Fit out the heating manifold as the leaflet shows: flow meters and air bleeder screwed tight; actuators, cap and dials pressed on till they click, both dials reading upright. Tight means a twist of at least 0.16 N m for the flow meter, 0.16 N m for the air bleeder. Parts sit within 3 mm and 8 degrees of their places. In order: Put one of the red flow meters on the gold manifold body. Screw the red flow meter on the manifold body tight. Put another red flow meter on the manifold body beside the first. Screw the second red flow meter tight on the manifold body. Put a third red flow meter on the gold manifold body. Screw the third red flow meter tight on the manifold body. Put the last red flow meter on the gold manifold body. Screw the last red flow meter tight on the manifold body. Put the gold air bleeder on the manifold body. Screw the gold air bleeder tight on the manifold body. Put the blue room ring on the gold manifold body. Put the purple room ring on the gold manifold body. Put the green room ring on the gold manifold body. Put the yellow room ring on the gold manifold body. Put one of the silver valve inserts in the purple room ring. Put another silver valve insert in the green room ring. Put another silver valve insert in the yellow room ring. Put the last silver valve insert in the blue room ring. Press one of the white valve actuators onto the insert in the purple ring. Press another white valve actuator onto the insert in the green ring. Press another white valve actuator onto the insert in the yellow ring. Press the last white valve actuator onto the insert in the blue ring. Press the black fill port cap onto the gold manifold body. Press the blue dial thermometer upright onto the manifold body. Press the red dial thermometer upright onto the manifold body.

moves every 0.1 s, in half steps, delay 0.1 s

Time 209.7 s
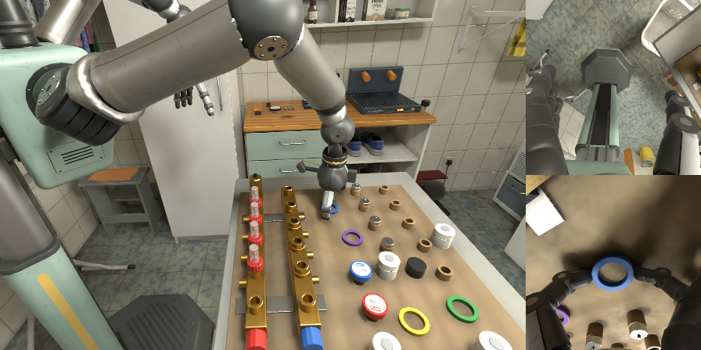C531 R539620395500600500537500593045t500467630i523602629m500530631r477602629e498502348 L443562457500600500571500429126t500576645i523426647m500426647r477426647e377472491

R497498499t500502499i500494505m500495499r500494505
R497494499i500494505r500494505
R497488499t500503498i500494505r500493505
R497480499r500493505
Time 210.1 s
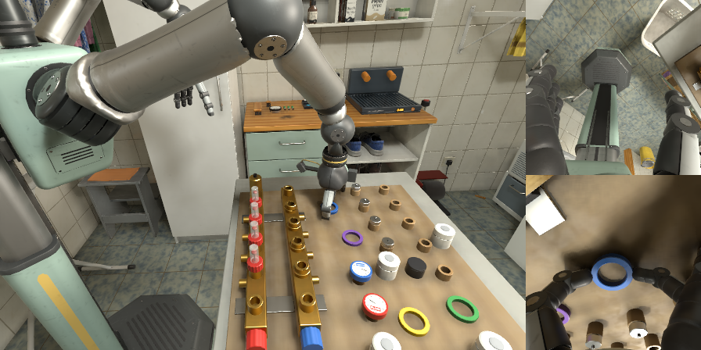C531 R539619395500600500537500593044t500467630i523596635m500528630r477596635e498502348 L443562457500600500571500429126t500576645i523426647m500426647r477426647e377472491

R490468487500506500500r500493504
R481454467500518500500r500493504
R474446444500528500500
R466448427500532500500r500495503
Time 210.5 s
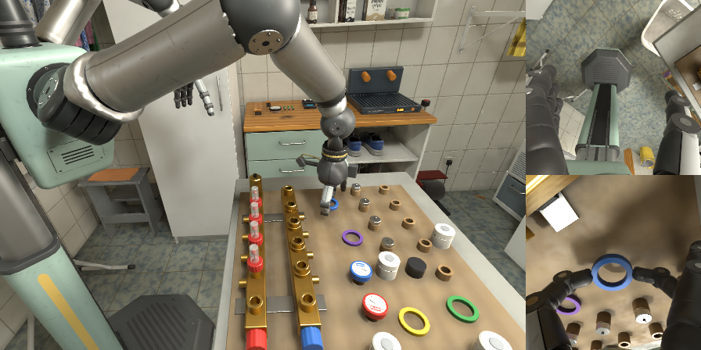C531 R537613392500600500543500590043t500467630i523591638m500528630r477587640e496500342 L443562457500600500571500429126t500576645i523426647m500426647r477426647e377472491

R462456423500530500500
R462462423498530501500e461506421
R462466423498528501500e456486438
R463466418498528501500e447466449
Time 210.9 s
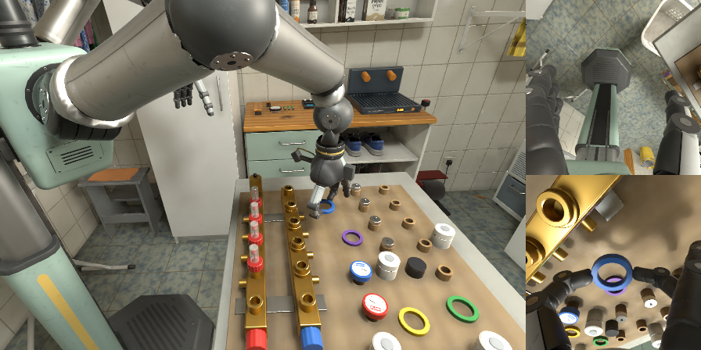C531 R530603375501600501562499578043t500467629i523591638m500528630r477583643e487501322 L443562456500600500571500429126t500576645i523426647m500426647r477426647e377472491

R461466414498530501500e442466451
R458472413498530501500e437470451
R459476409498530501500e433468457
R459480409498532501500e431468462
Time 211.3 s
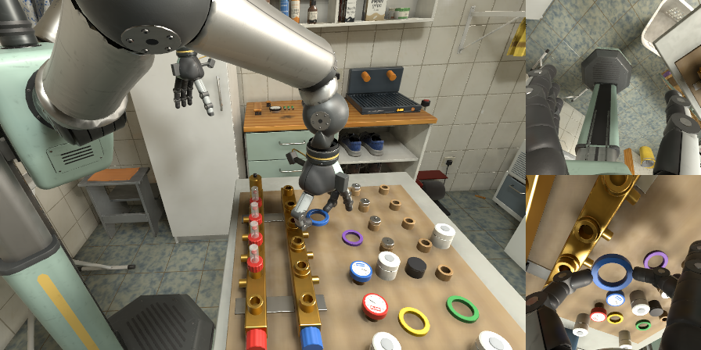C531 R522597358501600500578499563043t500467629i523591638m500528630r477582643e473494309 L443562457500600500571500429126t500576645i523426647m500426647r477426647e377472491

R461488414501532502500e436474467
R464500422500530500500
R470510435498526501500
R480520459498516501500
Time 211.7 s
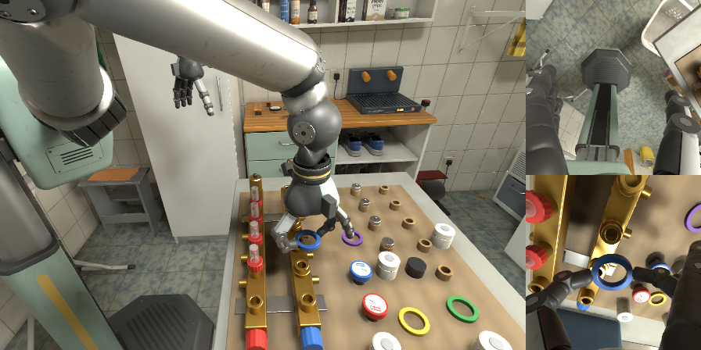C531 R514595339501600501591499542043t500467629i523591638m500528630r477582643e458488301 L443562456500600500571500429126t500576645i523426647m500426647r477426647e377472491

R489522479
R494514492
hold
hold
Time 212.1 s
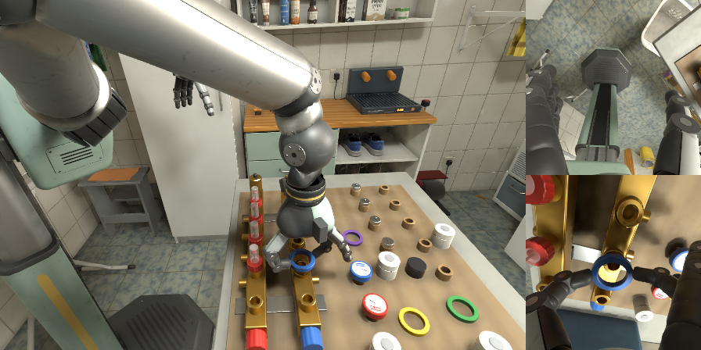C531 R512599332500600500593500536043t500467629i523591638m500528630r477582643e456488299 L444562456500600500571500429126t500576645i523426647m500426647r477426647e377472491

hold
R497500503
R498506505
R500510504
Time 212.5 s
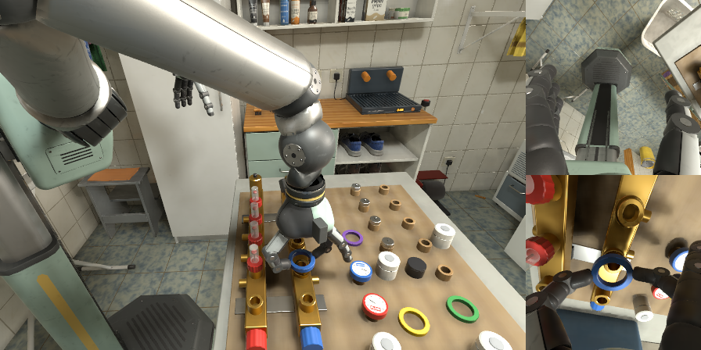C531 R512599333500600500593500536043t500467629i523591638m500528630r477582643e456488299 L443562456500600500571500429126t500576645i523426647m500426647r477426647e377472491

R498510501
R496508500
R496506500
R498508501
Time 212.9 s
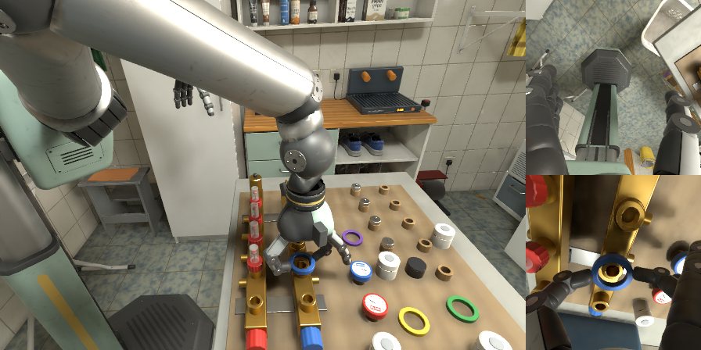C531 R512602333500600500593500536043t500467629i523591638m500528630r477582643e457490299 L443562456500600500571500429126t500576645i523426647m500426647r477426647e377472491

R498508501
R498508501
R497508499
R496510500
